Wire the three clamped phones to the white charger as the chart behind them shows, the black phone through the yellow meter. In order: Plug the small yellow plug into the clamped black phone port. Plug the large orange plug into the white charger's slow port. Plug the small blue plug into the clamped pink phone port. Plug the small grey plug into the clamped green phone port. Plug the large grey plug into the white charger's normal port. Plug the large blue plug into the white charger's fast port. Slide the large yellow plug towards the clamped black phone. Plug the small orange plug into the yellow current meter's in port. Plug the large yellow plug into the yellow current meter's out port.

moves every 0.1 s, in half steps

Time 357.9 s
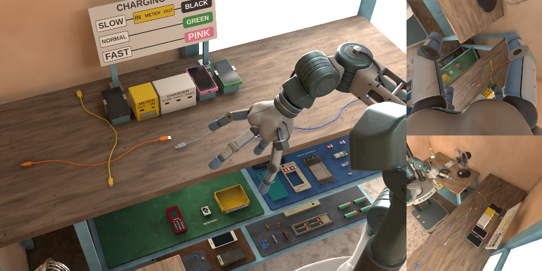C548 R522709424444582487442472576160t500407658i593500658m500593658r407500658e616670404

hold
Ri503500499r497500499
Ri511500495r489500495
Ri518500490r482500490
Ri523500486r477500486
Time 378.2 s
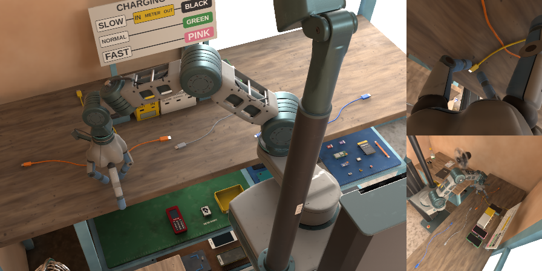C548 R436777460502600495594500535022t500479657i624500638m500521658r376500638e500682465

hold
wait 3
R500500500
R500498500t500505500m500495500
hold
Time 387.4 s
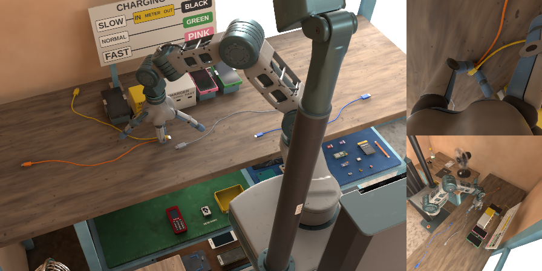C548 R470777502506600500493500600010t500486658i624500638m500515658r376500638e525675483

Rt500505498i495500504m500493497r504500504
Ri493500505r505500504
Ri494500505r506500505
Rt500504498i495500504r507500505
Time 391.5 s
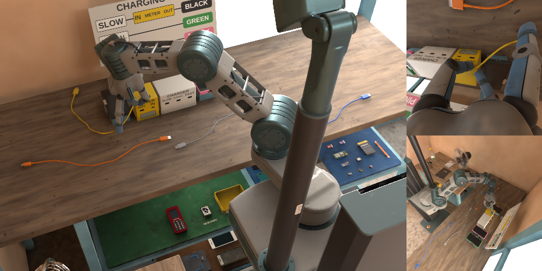C548 R448759522512595528408500539008t500486658i612500648m500514657r388500647e500679475

R502506499
hold
R500504500
hold
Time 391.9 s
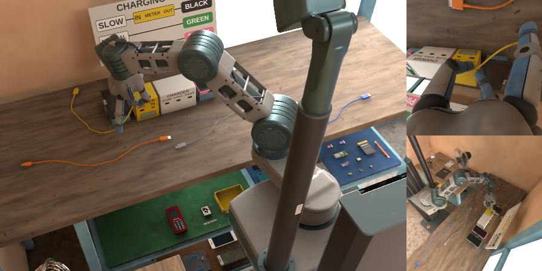C548 R449759522512595528408500539008t500486658i613500647m500514657r387500647e500679475

hold
hold
R497496488500494500500t500504498i499500501m500494498
R495490472497484499500i498500501r501500501
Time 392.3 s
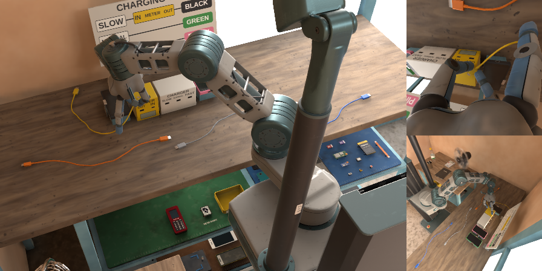C548 R448759520511595528407500537008t500487658i613500647m500514658r387500647e501678474

R491490456496470500500i497500502m500493497r502500502
R491496450496460500500r503500502
R489504457496456500500
R487508467494454500500
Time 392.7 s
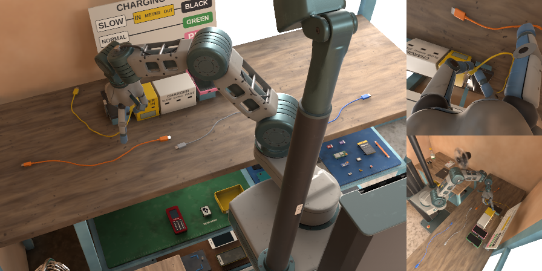C548 R446758511504596528400501509008t500487658i610500649m500514658r390500649e506674471

R484512476494452500500
R486512480494452500500
R486514480494452500500
R485518484494456500500e513504512
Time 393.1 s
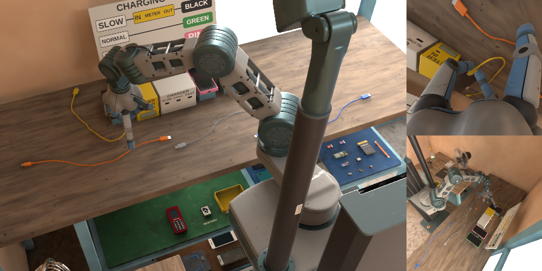C548 R443761507496597524402501479008t500487658i610500649m500514658r391500649e509673472

R486530497496468500500e500516515
R488542509496482501500
R491540514498492501500
R495526515
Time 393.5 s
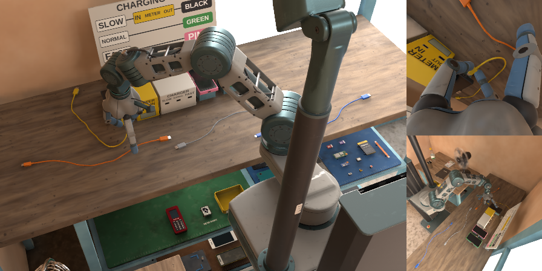C548 R440769508493598521407501463008t500487658i610500649m500514658r391500649e508676475

R497512508
hold
hold
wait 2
R500496504
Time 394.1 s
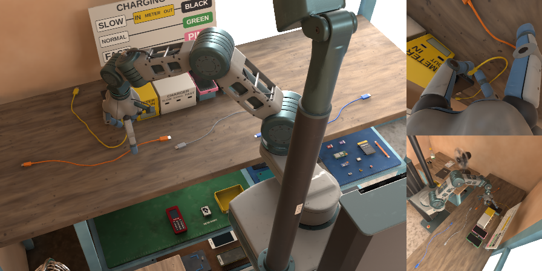C548 R440770509492597521407501463008t500487658i610500649m500514658r391500649e507677476

R499494509
R500496511
R499500509
R498502505
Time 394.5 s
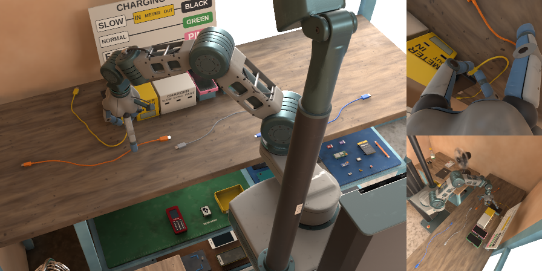C548 R440769511492597521407501463008t500487658i610500649m500514658r391500649e507677476

R497502503
R496502501
R497502503
R497502503
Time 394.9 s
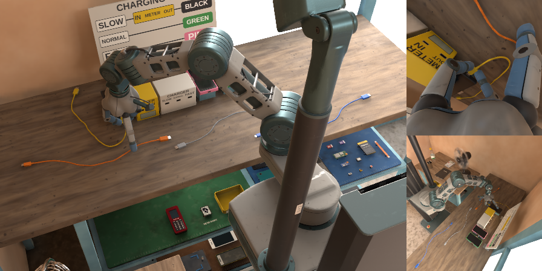C548 R439770511492597521407501463008t500487658i610500649m500514658r391500649e506678477

R497502503
hold
hold
hold
hold
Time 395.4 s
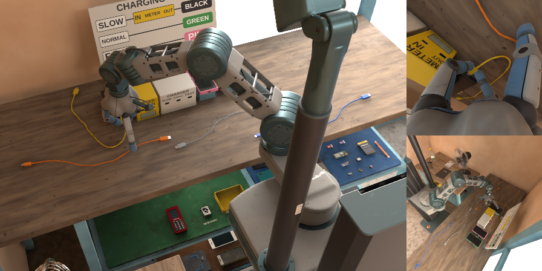C548 R439770511492597521407501463008t500486658i610500649m500514658r391500649e506678477

R499500503
hold
hold
hold
R501500504t500510495m500484491r499500500
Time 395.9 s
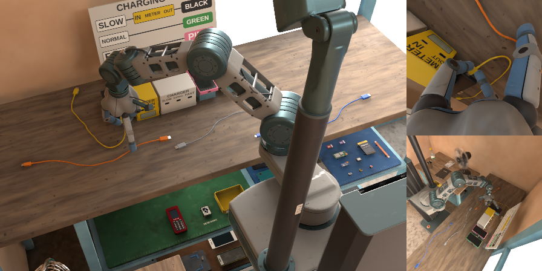C548 R438770511492598521407501463008t500486658i610500649m500514658r391500649e506678477

Rt500518489i499500501m500473482r501500500
Rt500525483i495500503m500463472r505500503
R500498504i493500504
Rt500523485r507500504
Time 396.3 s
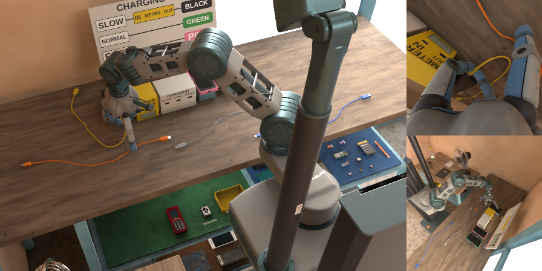C548 R439770511493598521407501463005t500488657i606500651m500513657r394500651e506678477

R500500504i494500503r507500504
R500500504i494500503r507500503
R500500504501500502500
R500498504
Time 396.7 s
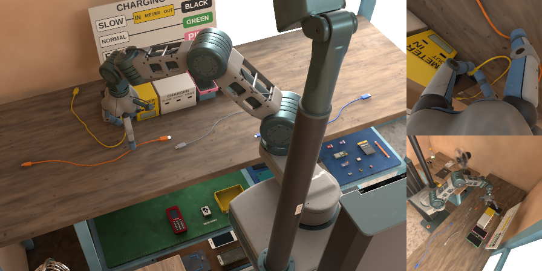C548 R439770512492597521407501463005t500488657i600500655m500513657r401500655e506678477

hold
hold
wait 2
R498498507i498500501r501500501
hold
